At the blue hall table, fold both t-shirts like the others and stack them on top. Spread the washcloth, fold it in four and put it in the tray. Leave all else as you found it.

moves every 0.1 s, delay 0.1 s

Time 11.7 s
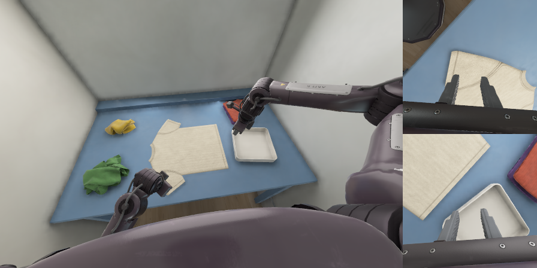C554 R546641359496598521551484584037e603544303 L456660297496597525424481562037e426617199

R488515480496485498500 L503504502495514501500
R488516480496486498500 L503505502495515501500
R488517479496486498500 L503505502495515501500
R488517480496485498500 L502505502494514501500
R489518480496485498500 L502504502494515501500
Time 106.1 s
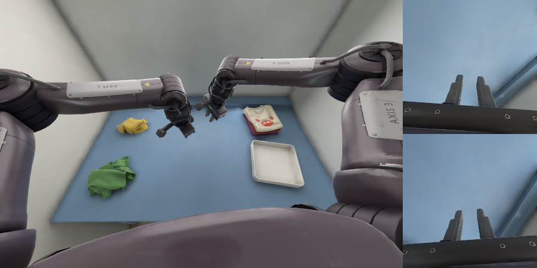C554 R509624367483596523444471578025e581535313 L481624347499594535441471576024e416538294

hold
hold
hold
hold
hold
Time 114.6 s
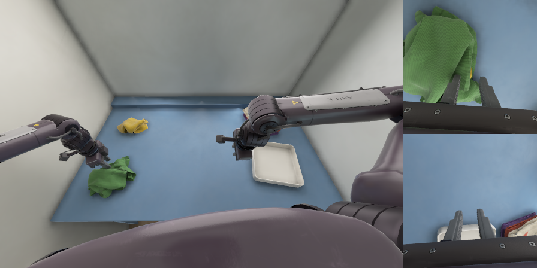C554 R536628324498595530496470595025e607539299 L383658320500600500459500591029e376551256

L501499499500500500495
hold
L500499499500500500495
hold
L501499499500500500495
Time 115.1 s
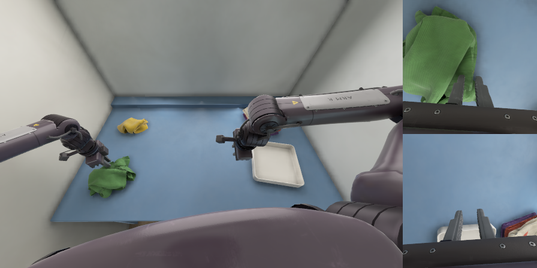C554 R536628324498595530496470595025e607539299 L383658320500600499459501591018e376551256

hold
L501499499501500500496
hold
L500499499500500500497
Le502497506
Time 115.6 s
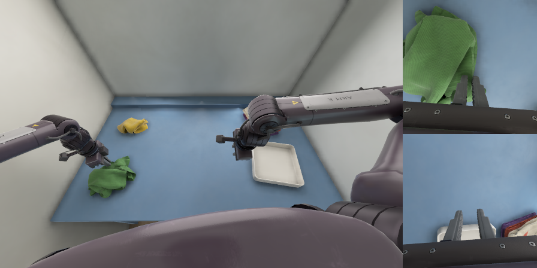C554 R536628324498595530496470595025e607539299 L383658320500600500460500591004e376551256

hold
hold
L501499499500500501497
hold
L501499499500500500500
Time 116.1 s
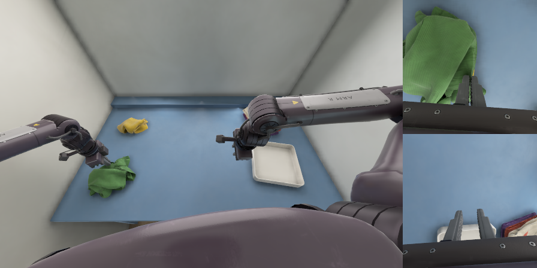C554 R536628324498595530496470595025e607539299 L383658320500600500460500591003e376550256

hold
hold
L501499499500500500505
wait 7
L505481500503501500500
L510462502506502500500
L514455502507502501500
L515457502506502501500
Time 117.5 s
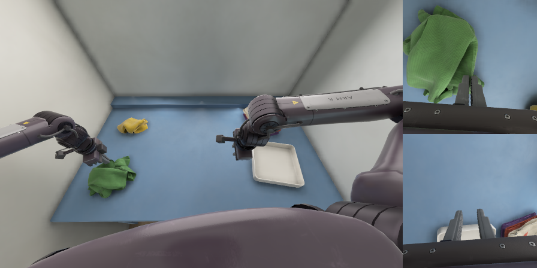C554 R536628324498596530496470595025e607539299 L385650320500600504461496592003e374547251

L516458504506503500500
L517459505506503500500
L518461504506502500500e499489492
L519461504506502500500
L521462505508503500500
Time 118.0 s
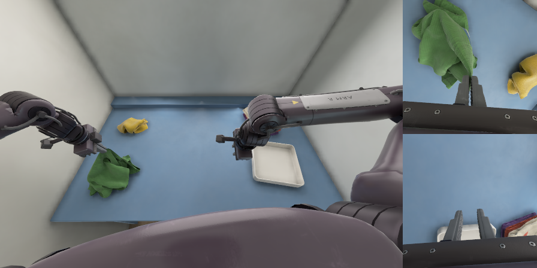C554 R536628324498596530496470595025e607539299 L394627323499599517465484592003e372542243

L523463506509504500500
L524464507509504499500
L526465509510504499500
L528466510510504499500
L530466511510504499500
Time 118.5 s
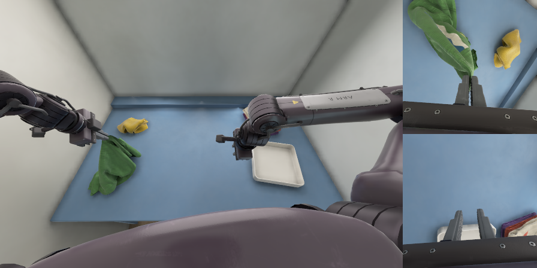C554 R536628324498595530496470595025e607538299 L406607327501594533471469591003e371539239

L531466511510504499500
L531466511510504499500
L531467511510504499500e504486508
L532467512511504499500
L532466511511504499500
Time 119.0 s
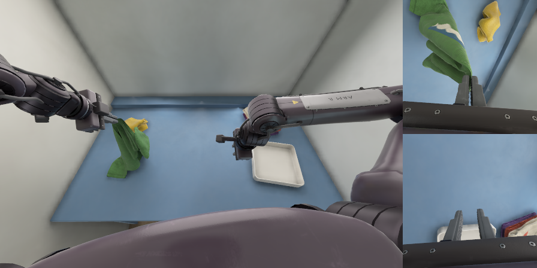C554 R536628324498595530496470595025e607539299 L422589334506587550477453585003e373534242

L531466510510504499500
L530465510510504499500
L529465510510503499500
L528464510511503498500
L527463509511503498500
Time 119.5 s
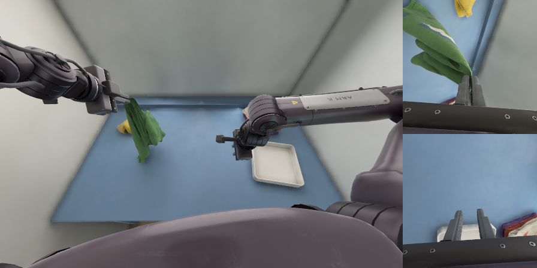C554 R536628324498595530496470595025e607539299 L439571341511575565482437576003e376528248

L526463508511502499500e509484509
L526463508511502499500
L527462508511502499500
L526462509511502498500
L526463508511502498500
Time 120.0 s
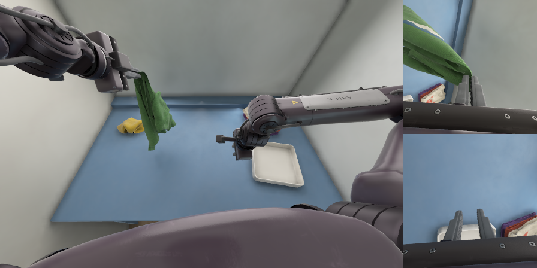C554 R536628324498595530496470595025e607539299 L453551346515560578483424562003e381520253

L525462508511502499500e513485509
L525461507511502499500e514484508
L523463506510502499500e512487508
L515477503507502499500
hold
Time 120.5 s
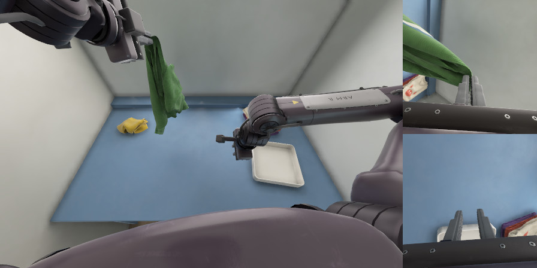C554 R536628324498595530496470595025e606538299 L467531351520544588483413547003e388512258

hold
hold
hold
L500499498
hold
